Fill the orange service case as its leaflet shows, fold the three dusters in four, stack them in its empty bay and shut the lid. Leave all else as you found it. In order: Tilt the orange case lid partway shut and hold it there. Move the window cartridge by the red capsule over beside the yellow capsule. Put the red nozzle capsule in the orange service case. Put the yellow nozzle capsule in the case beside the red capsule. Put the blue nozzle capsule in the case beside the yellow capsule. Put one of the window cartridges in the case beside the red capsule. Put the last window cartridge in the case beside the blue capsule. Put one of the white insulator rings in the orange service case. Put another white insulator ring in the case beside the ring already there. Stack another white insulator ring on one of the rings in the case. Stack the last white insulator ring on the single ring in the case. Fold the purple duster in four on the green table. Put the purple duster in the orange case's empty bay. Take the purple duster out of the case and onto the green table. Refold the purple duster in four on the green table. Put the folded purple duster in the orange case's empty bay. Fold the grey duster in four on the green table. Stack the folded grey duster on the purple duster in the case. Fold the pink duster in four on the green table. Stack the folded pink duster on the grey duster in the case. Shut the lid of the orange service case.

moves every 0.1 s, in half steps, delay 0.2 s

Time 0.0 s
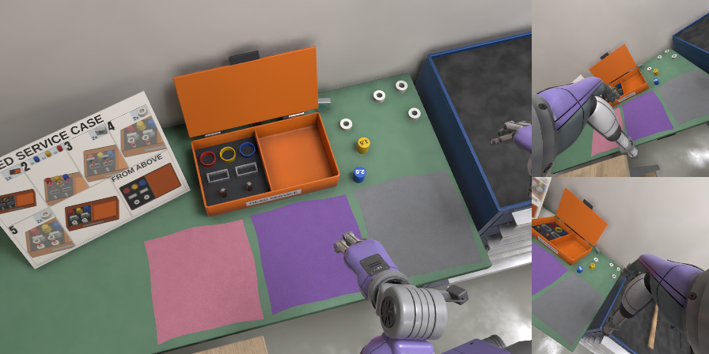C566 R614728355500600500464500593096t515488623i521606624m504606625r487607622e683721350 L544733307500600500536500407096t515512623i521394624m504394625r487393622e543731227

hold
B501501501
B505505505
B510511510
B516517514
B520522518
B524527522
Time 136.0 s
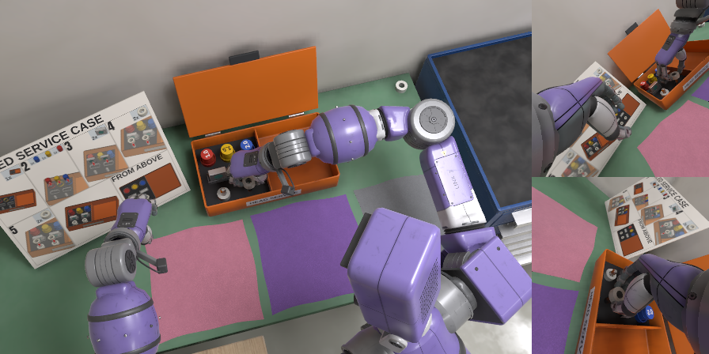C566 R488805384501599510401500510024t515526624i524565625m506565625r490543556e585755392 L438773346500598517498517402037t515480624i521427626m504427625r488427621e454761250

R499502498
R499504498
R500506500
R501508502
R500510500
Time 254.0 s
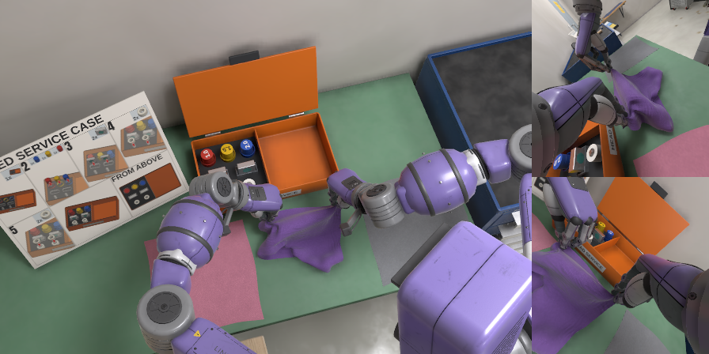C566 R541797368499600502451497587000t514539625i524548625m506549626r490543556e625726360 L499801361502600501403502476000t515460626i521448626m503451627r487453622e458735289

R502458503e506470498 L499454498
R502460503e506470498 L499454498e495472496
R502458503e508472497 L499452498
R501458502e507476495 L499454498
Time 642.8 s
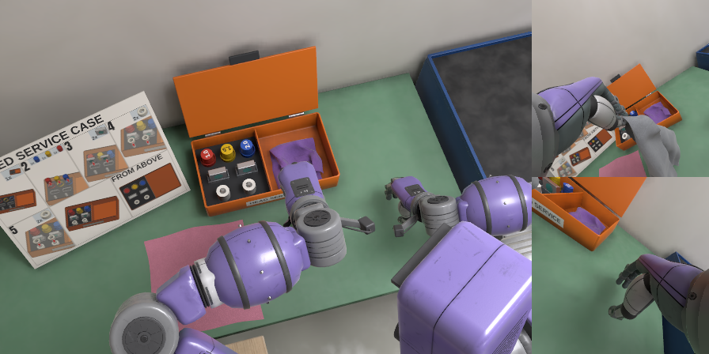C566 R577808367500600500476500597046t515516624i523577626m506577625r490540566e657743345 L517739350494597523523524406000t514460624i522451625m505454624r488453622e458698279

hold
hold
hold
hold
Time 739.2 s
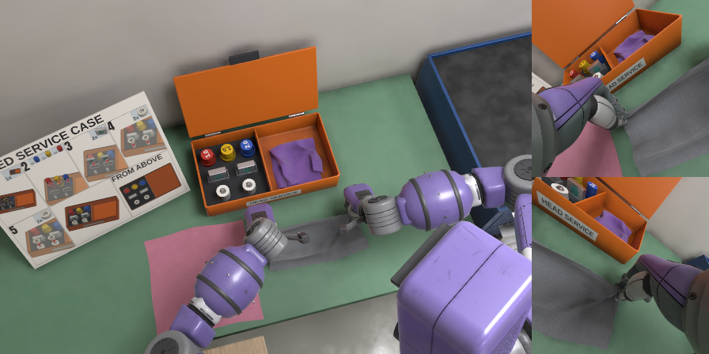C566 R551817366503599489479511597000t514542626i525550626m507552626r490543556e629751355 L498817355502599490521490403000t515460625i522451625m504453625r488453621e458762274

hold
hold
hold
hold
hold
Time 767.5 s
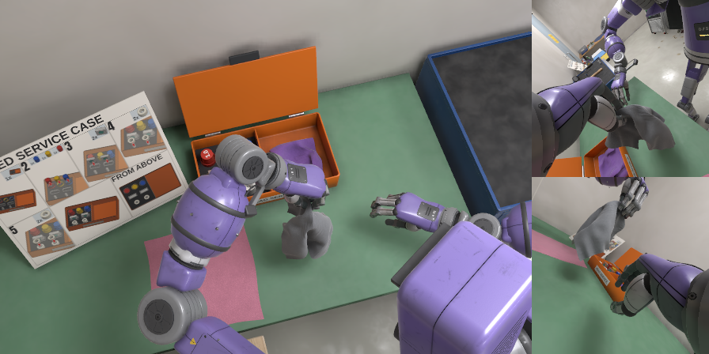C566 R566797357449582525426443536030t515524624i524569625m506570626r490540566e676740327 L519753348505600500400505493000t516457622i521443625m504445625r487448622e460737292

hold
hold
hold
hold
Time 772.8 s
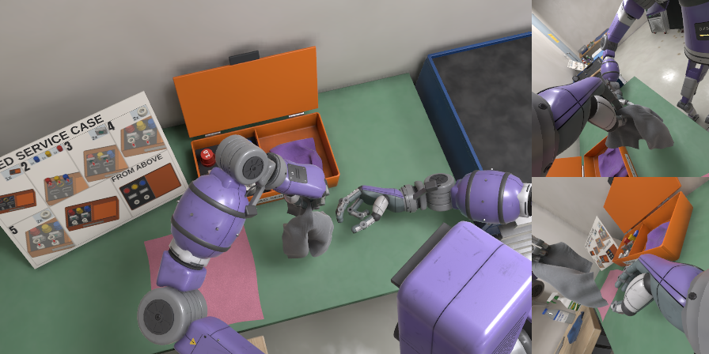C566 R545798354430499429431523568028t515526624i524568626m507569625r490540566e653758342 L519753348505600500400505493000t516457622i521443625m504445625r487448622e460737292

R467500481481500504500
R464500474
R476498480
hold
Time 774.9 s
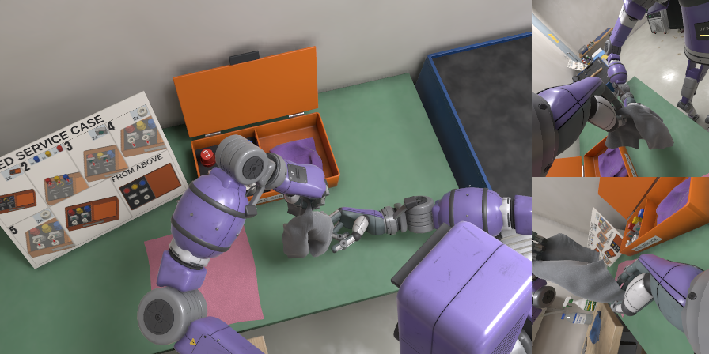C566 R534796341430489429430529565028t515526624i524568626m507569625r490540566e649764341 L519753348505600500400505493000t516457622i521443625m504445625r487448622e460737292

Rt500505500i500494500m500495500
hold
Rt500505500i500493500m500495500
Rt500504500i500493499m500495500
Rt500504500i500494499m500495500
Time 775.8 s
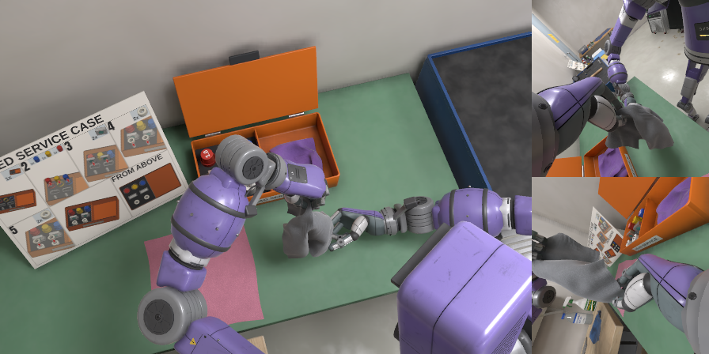C566 R534796341430489429430529565006t515535624i524555625m507557625r490540566e649764341 L519753348505600500400505493000t516457622i521443625m504445625r487448622e460737292

Rt500505500m500495500
Rt500505500i500497500m500495500
Rt500505500i500495499m500495500
Rt500506500m500495500
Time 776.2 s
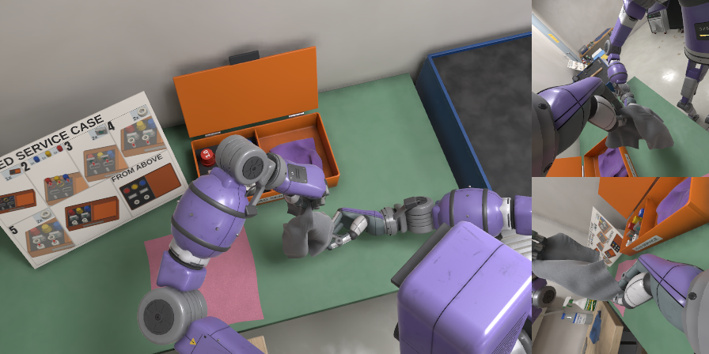C566 R534796341430489429430529565000t515539625i524551626m507552626r490540566e649764341 L519753348505600500400505493000t516457622i521443625m504445625r487448622e460737292

Rt500507499
Rt500507498m499496498
Rt501513495i497494498m499493496r500500498
Rt502519492i496491496m498490494r500500497
Rt502520492m499490494
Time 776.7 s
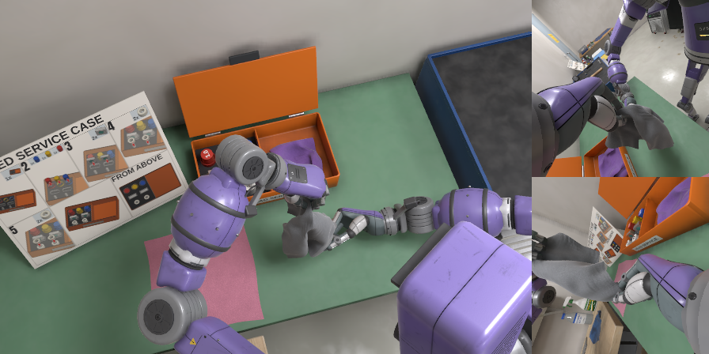C566 R534796341430489429430529565000t515539626i525549625m507551627r490540566e649764341 L519753348505600500400505493000t516457622i521443625m504445625r487448622e460737292

Rm499490495r500500497
Rr500500497
hold
Rr500500497
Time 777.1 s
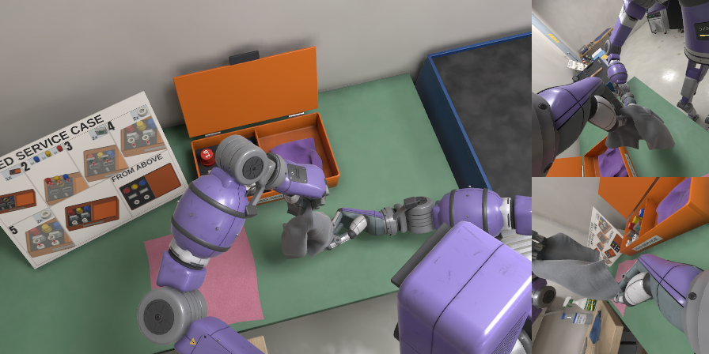C566 R534796341430489429430529565000t514541625i524548625m507550626r490541563e649764341 L519753348505600500400505493000t516457622i521443625m504445625r487448622e460737292

hold
Rr500501497
Rr500501497
hold
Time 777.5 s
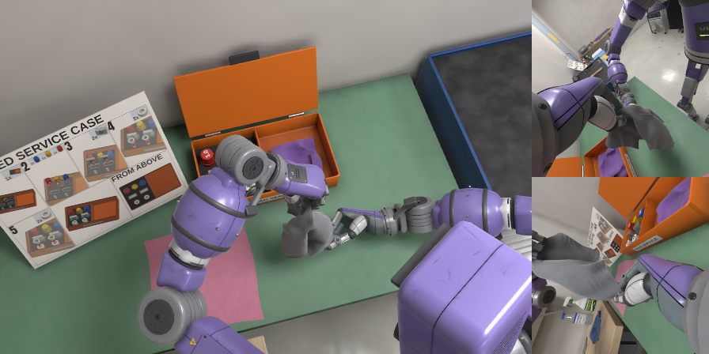C566 R534796341430489429430529565000t514541625i524548625m507549626r490541559e649764341 L519753348505600500400505493000t516457622i521443625m504445625r487448622e460737292

Rr500501498
hold
Rr500501499
hold
Rr500501500
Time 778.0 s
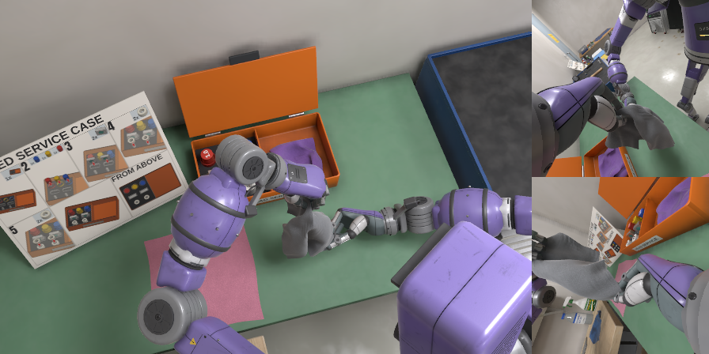C566 R534796341430489429430529565000t514541625i524548625m507549626r490543556e649764341 L519753348505600500400505493000t516457622i521443625m504445625r487448622e460737292

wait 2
R506492513512504496500 L495502503497490500500
R513484525525508490500 L487504506494480499500
R516480530531508488500 L486506508492476499500
R515480528531508488500 L486506508492476499500
R515480528531510488500 L486506508492476499500
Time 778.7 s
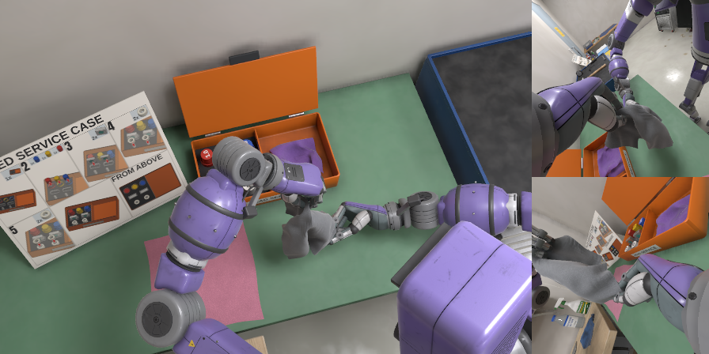C566 R536794346427503432434523572000t514541625i524548625m507549626r490543556e652759342 L518754349506600497402505482000t516457622i521443625m504445625r487448622e459737291

R514480530530510486500 L484504509493476497500
R514482527530508486500 L483504507493476497500
R512480528531508488500 L485506506492474499500e488494484
R513480525531508488500 L487506506493476497500
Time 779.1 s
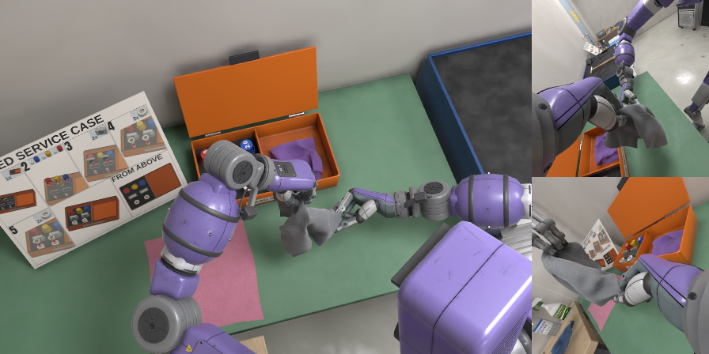C566 R539790352424525440441512580000t514541625i524548625m507549626r490543556e657751343 L514755350508599493407505464000t515457622i521443625m504445625r487448622e457738288

R513478525530510486500 L486506508493476497500
R510474525530510486500 L487508506492476496500
R507472524531510488500 L486510505492476496500
R505472521531508488500 L486510505494476495500
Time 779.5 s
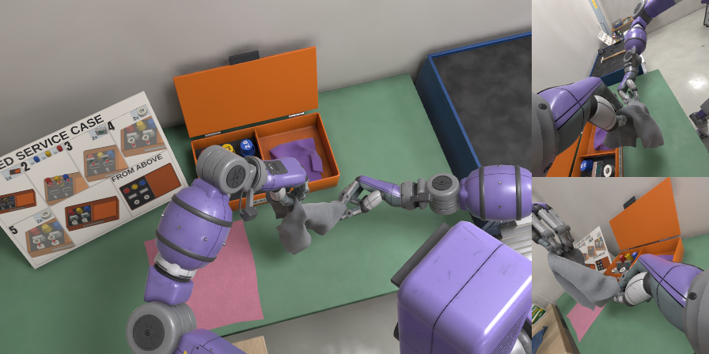C566 R541787358423544453447499585000t514541625i524548625m507549626r490543556e659742344 L512756352512599489415505448000t515457622i521443625m504445625r487448622e455737285

R504470519530508486500 L487510506493476493500
R503468518530508486500 L487510506493476493500
R501468519530508486500 L487510506494476495500
R501466519530510486500 L487510506495476493500
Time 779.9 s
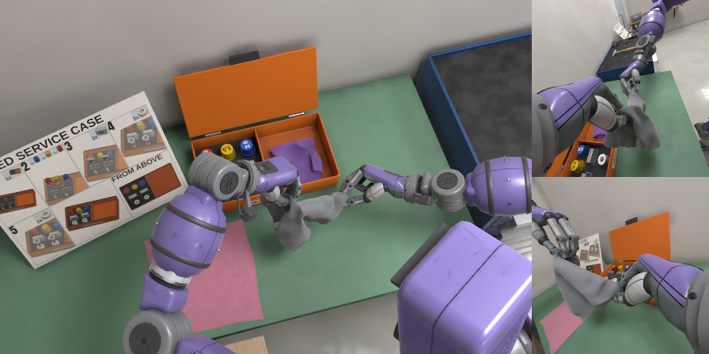C566 R543781363426559469452485587000t514541625i524548625m507549626r490543556e659732345 L509758353519597486426505433000t515457622i521443625m504445625r487448622e454739282

R503466518531510488500 L487510506494476492500
R502466516531508488500e489460505 L489510505491478491500
R499466516530508486500e487460506 L492510506491478491500
R499462516530510486500e485462506 L493512505493478490500
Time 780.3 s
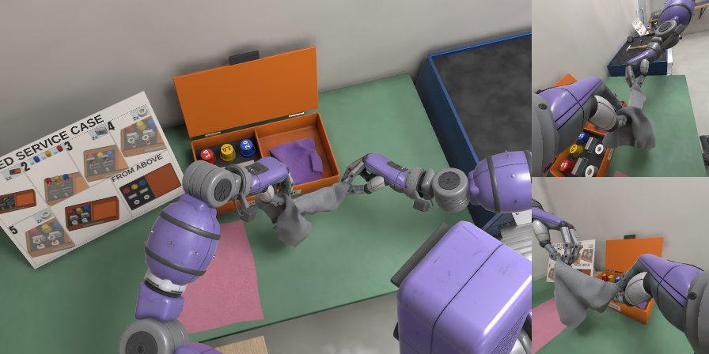C566 R543774367430571489456470585000t514541625i524548625m507549626r490543556e658723346 L507760354527595485438505421000t515457622i521443625m504445625r487448622e452740279

R498462514530510486500 L496510505494478487500
R496460512532510487500 L499514506492480486500
R494454512531508488500e485480506 L499508506492480486500
R493454510528508488500 L502510506492480486500
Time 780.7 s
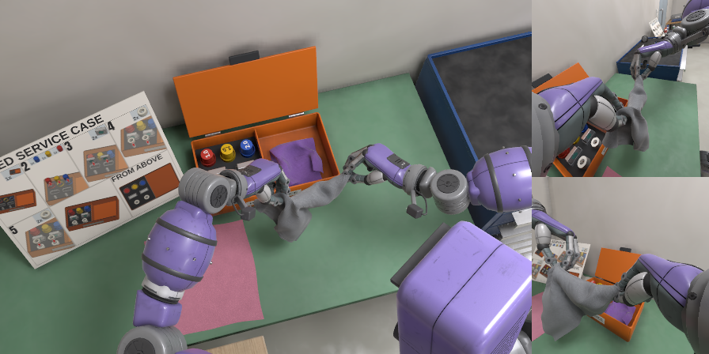C566 R543766371438577510458456579000t514541625i524548625m507549626r490543556e654716348 L507763355537592485452505413000t515457622i521443625m504445625r487448622e452742276

R492452506526508489500 L503512505494480485500
R490452503525508490500 L505512504494482485500
R488452501523506491500 L505510504493482483500e496504488
R487450499522506489500 L506510505493482483500
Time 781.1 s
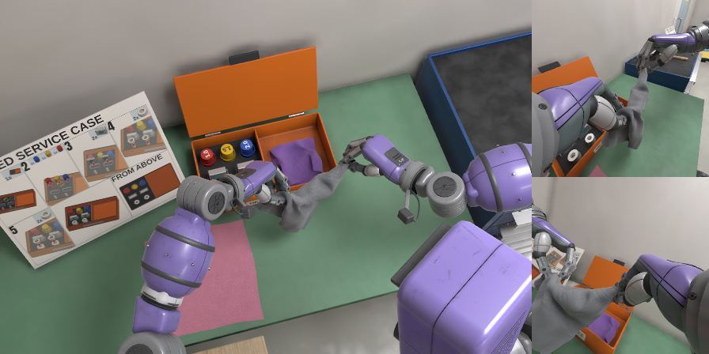C566 R542756374445579529459445572000t514541625i524549625m507549626r490543556e650711349 L508765356549586486465505406000t515457622i521443625m504445625r487448622e451744273

R488450501522506489500 L508510504493482483500
R490452500521506492500e471458501 L508510504493482483500
R490452500521508492500 L506512505493482483500
R487452499521508492500 L506512505493482483500
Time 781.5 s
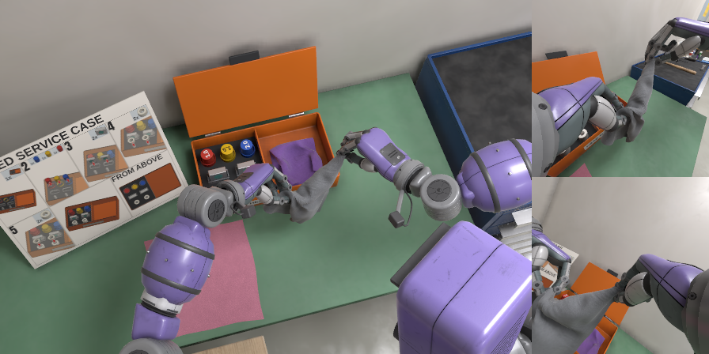C566 R540746374452576543457437565000t514541625i524549625m507549626r490543556e645703349 L510767357561578489478503402000t515457622i521443625m504445625r487448622e450745270

R487458499520506491500 L507512503493484483500
R493472500513504494500 L504506502496490488500
R498488501
hold
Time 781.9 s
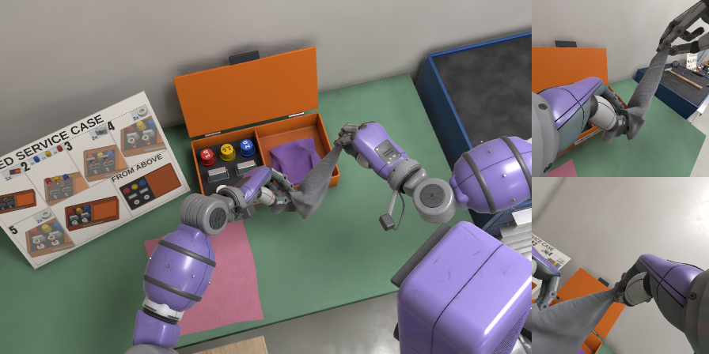C566 R538737375459573555456431558000t515541625i524549625m507549626r490543556e639696349 L511768358570571492489500401000t515457622i521443625m504445625r487448622e450747268

hold
hold
hold
hold
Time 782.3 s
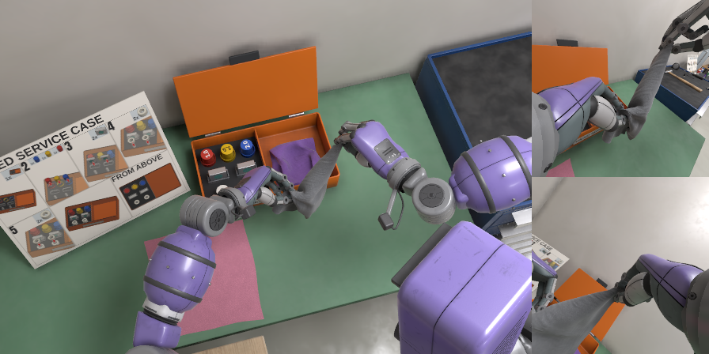C566 R538737375459572555456431558000t515541625i524549625m507549626r490543556e639696349 L511768359571570493489500401000t515457622i521443625m504445625r487448622e450748268

Lt501496498i500504498m500499499r500497500
Lt500509501i500494500m500492500r500488501
Lt500518502i500487501m500486501r500484500
Lt500520502i500486501m500487501
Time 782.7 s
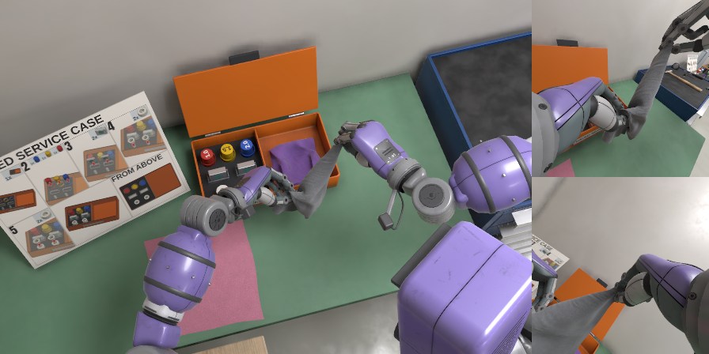C566 R538737375459573555456431558000t515541625i524549625m507549626r490543556e639696349 L511768358570571493489500401000t515458622i521443624m504442624r487444622e450748268

Lt500513501r500492499
Li500497500r500496500
hold
hold
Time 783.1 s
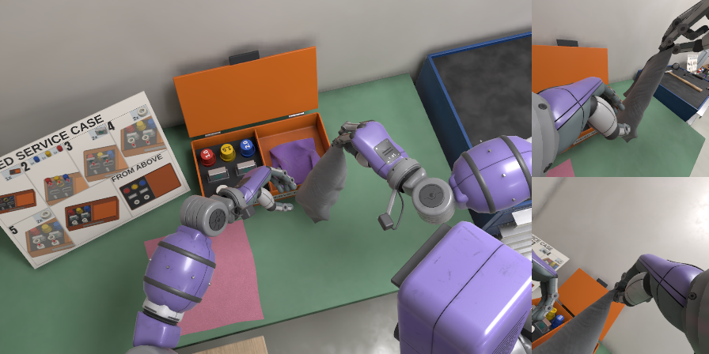C566 R538737375459573555456431558000t515541625i524549625m507549626r490543556e639696349 L511768358570571493489500401032t515476624i521429625m504430625r487430621e450748268

hold
hold
hold
hold
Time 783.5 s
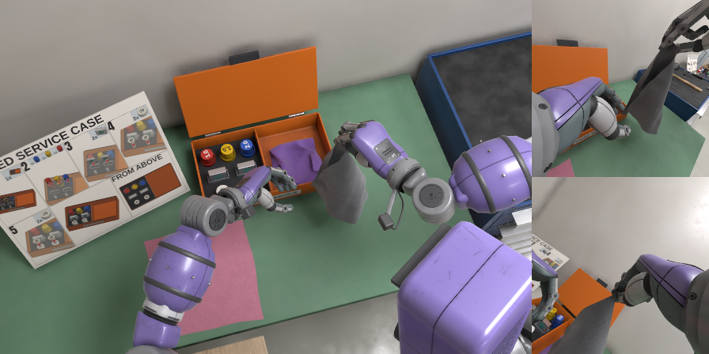C566 R538737375459573555456431558000t515541625i524549625m507549626r490543556e639696349 L511768358570571493489500401032t515477624i521429625m504429625r487429622e450748268

hold
L499500498500498500500
L490504493500492493500
L480508482500482486500
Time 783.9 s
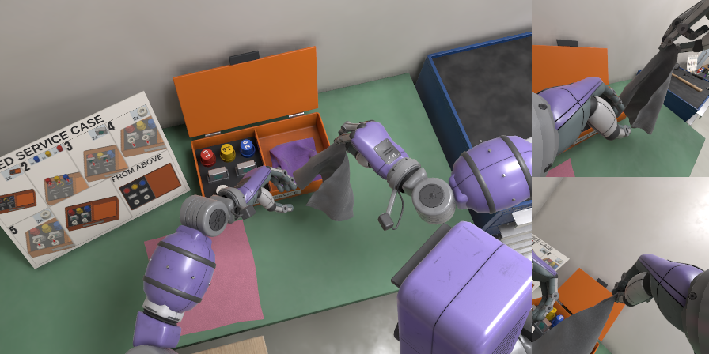C566 R538737375459573555456431558000t515541625i524549625m507549626r490543556e639696349 L511768358571570493490500400032t515477624i521429625m504429625r487429622e450747268

R499500498 L474510477500478483500
L474510477502478482500
L482512478501478480500
L491512480502476482500
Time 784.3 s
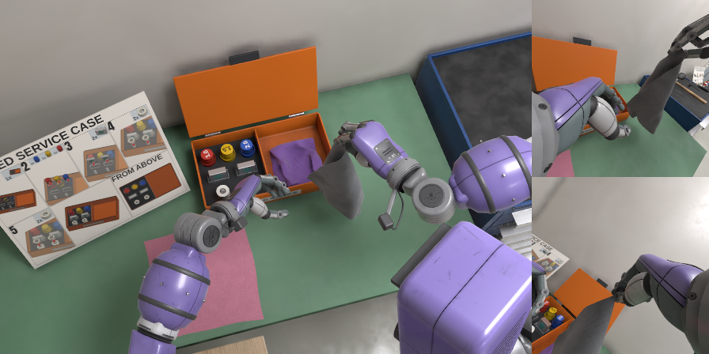C566 R538737375459572555456431558000t515541625i524549625m507549626r490543556e639696349 L507770355578562504504501400032t515477624i521429625m504429625r487429622e448748257

L497516482502476482500
L503516483505476482500
L506516484505476482500
L507516483503476483500
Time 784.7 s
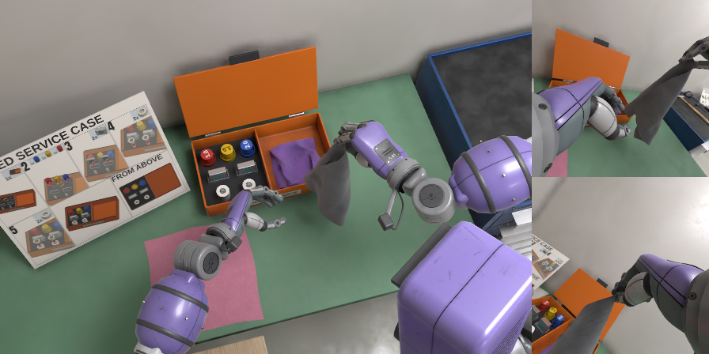C566 R538737375459573555456431558000t515541625i524549625m507549626r490543556e639696349 L506772352584551519521501402032t515477624i521429625m504429625r487429622e447748247

L507518483504476485500
L510516483504478485500
L510510486504486488500
L504504495503494493500
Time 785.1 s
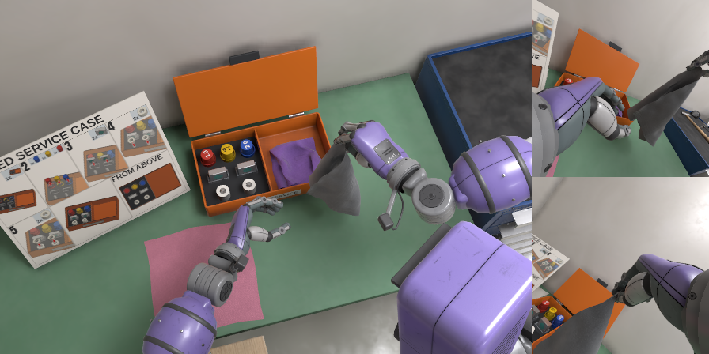C566 R538737375459573555456431558000t515541625i524549625m507549626r490543556e639696349 L507775349585540535538501407032t515477624i521430625m504429625r487429622e448748241

hold
hold
hold
hold
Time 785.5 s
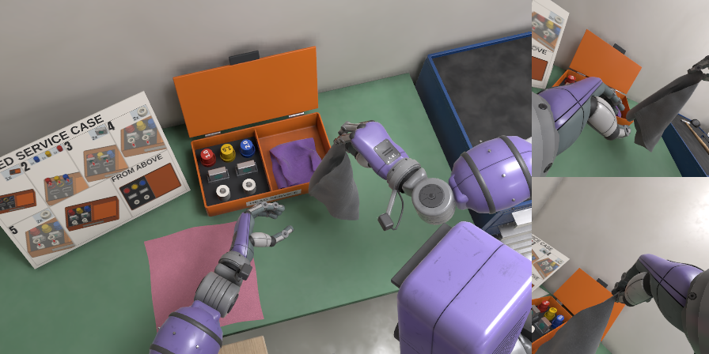C566 R538737375459573555456431558000t515541625i524549625m507549626r490543556e639696349 L508776348585537538540500408032t515477624i521430625m504429625r487429622e448750239

hold
hold
hold
hold
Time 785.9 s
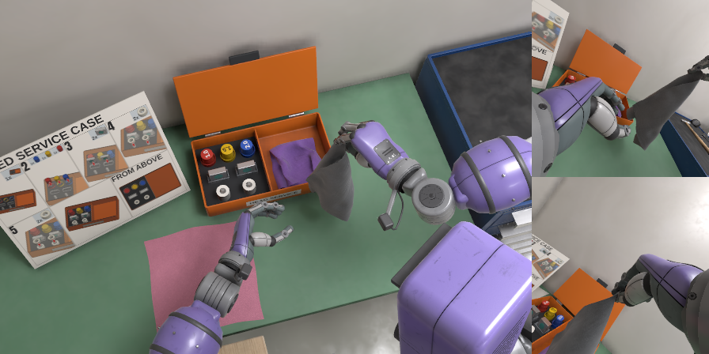C566 R538737375459573555456431558000t515541625i524549625m507549626r490543556e639696349 L508776348585537537540500408032t515477624i521430625m504429625r487429622e448750239

hold
hold
hold
hold
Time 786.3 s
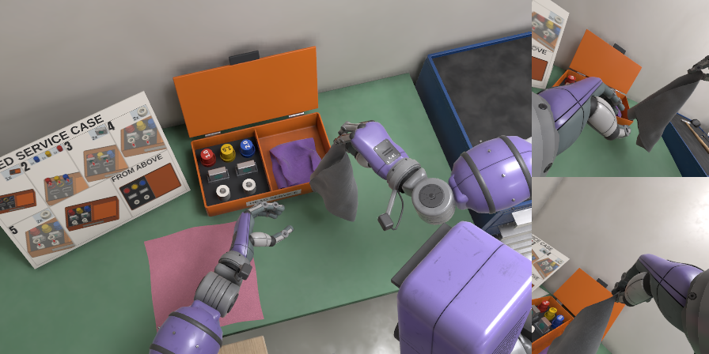C566 R538737375459573555456431558000t515541625i524549625m507549626r490543556e639696349 L508776348585537537540500408032t515477624i521430625m504429625r487429622e448750239

hold
hold
hold
hold
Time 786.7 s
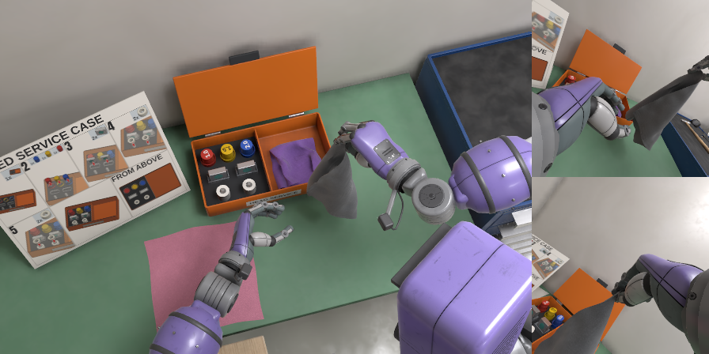C566 R538737375459573555456431558000t515541625i524549625m507549626r490543556e639696349 L508776348585537537540500408032t515477624i521430625m504429625r487429622e448750240

hold
hold
hold
hold
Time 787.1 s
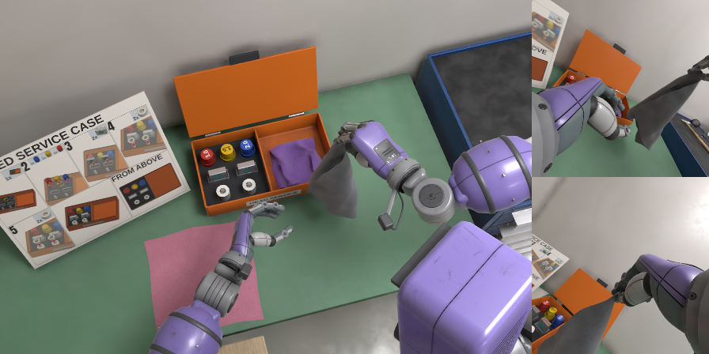C566 R538737375459573555456431558000t515541625i524549625m507549626r490543556e639696349 L508776348585537537540500408032t515477624i521430625m504429625r487429622e448750239

hold
hold
hold
hold
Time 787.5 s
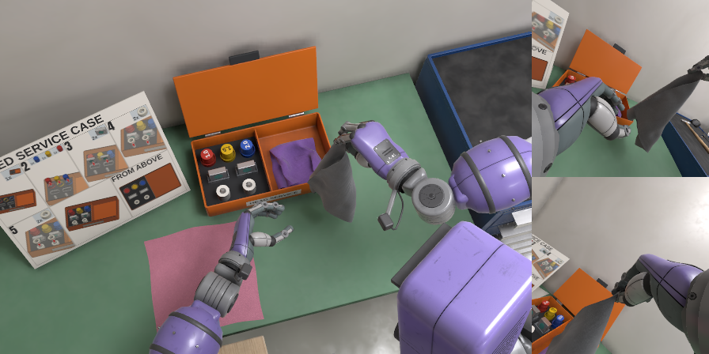C566 R538737375459573555456431558000t515541625i524549625m507549626r490543556e639696349 L508776348585537537540500408032t515477624i521430625m504429625r487429622e448750239

hold
hold
hold
hold
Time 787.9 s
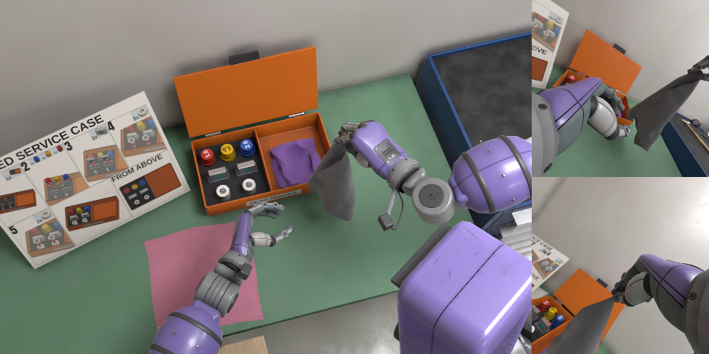C566 R538737375459573555456431558000t515541625i524549625m507549626r490543556e639696349 L508776348585537537540500408032t515477624i521430625m504429625r487429622e448750239

hold
hold
hold
hold
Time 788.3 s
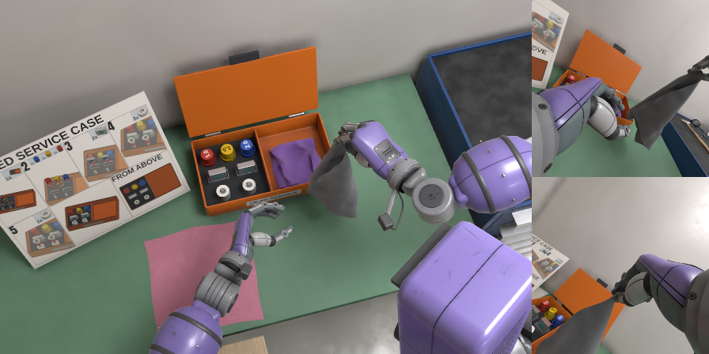C566 R538737375459573555456431558000t515541625i524549625m507549626r490543556e639696349 L508776348585537537540500408032t515477624i521430625m504429625r487429622e448750239

hold
hold
hold
hold
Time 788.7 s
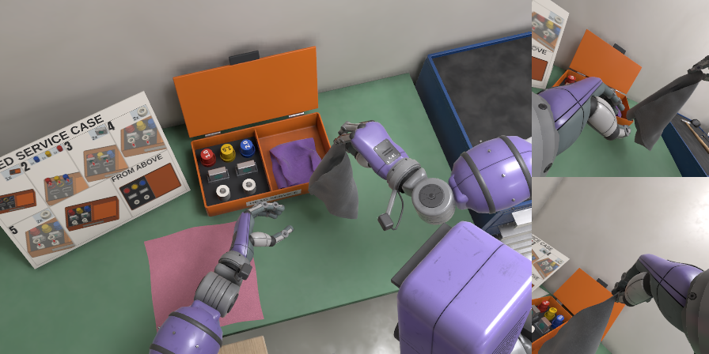C566 R538737375459573555456431558000t515541625i524549625m507549626r490543556e639696349 L508776348585537537540500408032t515477624i521430625m504429625r487429622e448750239

hold
hold
hold
hold
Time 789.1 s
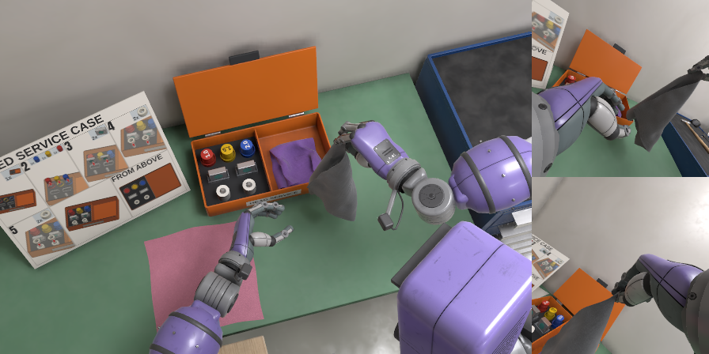C566 R538737375459573555456431558000t515541625i524549625m507549626r490543556e639696349 L508776348585537537540500408032t515477624i521430625m504429625r487429622e448750239

hold
hold
hold
hold
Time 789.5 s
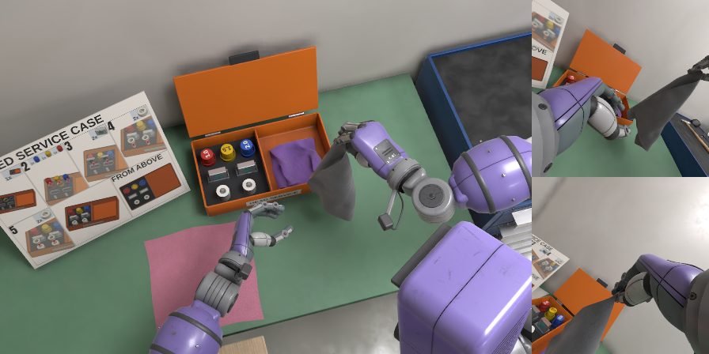C566 R538737375459573555456431558000t515541625i524549625m507549626r490543556e639696349 L508776348585537537540500408032t515477624i521430625m504429625r487429622e448750239

R500500500500492500500 L504500502t500499500i500501500m500501500r500501500
R502500499500484500500 L507500503t500497500i500502500
R503500498500480500500e536512489 L508500504t500492499i500505499m500502500
R503498498501478502500 L509502506t500498500i500501500m500501500
R502498496501474502500 L509502506t500502500i500499500
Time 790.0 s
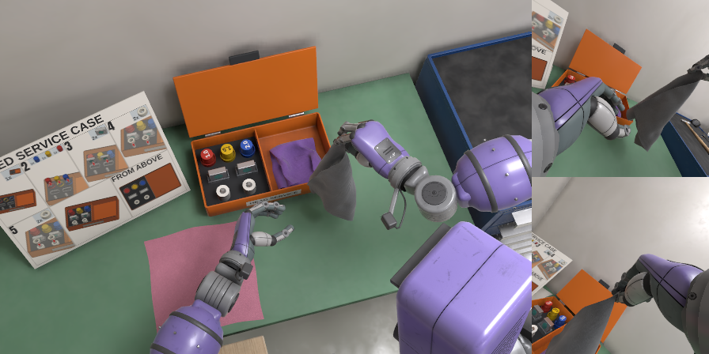C566 R538737374454573551451431554000t514541625i524549625m507549626r490543556e644698348 L509776349585537537540500408028t515474624i521432625m504431625r487430622e449751240

R502500496500470500500 L512502506500502500500
R503498498500468500500 L512500506
R503498498500466500500 L513502508499502498500
R503500498500464500500 L513502508
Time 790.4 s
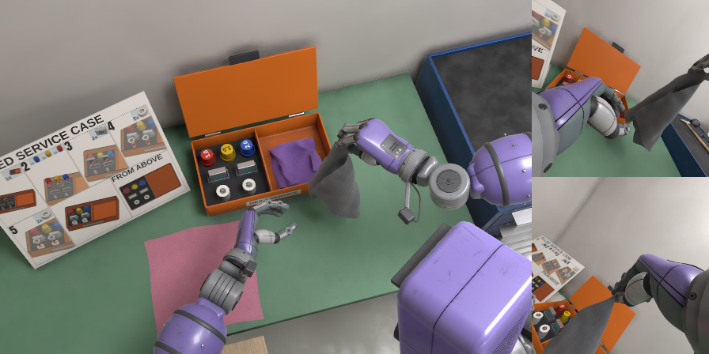C566 R538737373446572543443431544000t514541625i524548625m507549626r490543556e653702345 L511776350585537537539500408029t515475624i521431625m504431625r487430622e449753242

R502500496500464500500 L512502506500502500500
R500498497498466501500 L512502506
R500498497498466501500 L513502508
R500500497500468500500 L512502506
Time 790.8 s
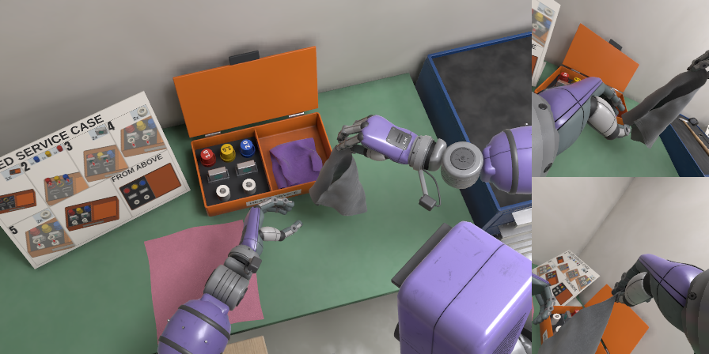C566 R538736372436572526433431526000t514541625i524548625m507549626r490543556e658707343 L514776351586537535538500408030t515476624i521431625m504431625r487430622e450756244

R502500496500468500500 L512502506500502500500
R502498496500472500500 L509502506
R502500499500474500500 L509502506
R499500498500478500500 L508502504
